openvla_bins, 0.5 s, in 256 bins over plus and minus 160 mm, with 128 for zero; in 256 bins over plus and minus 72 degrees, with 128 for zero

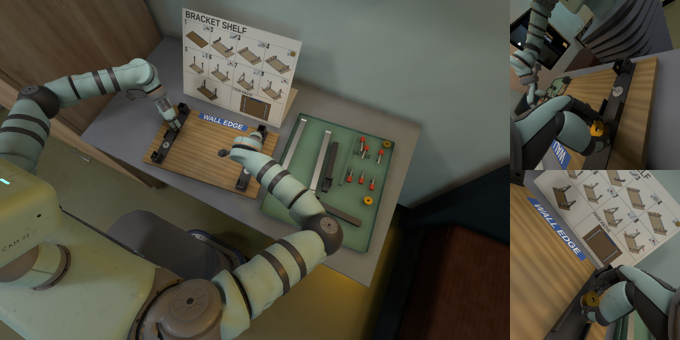R -1 -72 890, 5 38 92, 29 -89 35, 19, tips 12 24 104, 20 55 105, 6 56 105. L -297 -166 946, 5 37 93, -63 -71 32, 19, tips 14 -23 104, 20 -55 106, 5 -55 105. Base. Camera 833, -5 -38 -92

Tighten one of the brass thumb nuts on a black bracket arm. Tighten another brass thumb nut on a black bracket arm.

128 128 128 133 163 215 13 128 120 131 129 132 129 128 132 130 128 128 128 133 161 211 13 127 135 130 128 124 129 128 124 130 128 128 128
